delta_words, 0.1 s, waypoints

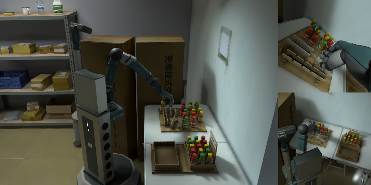R 212 916 1769, -3 100 3, 100 3 -4, 12, tips 15 33 124, 21 61 125, 4 60 125. Base. Camera 1063, -1 41 91, 100 2 0

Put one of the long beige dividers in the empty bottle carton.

R right 0 tipaway 0 close 1t501500500i500500500m500500500 B498500527
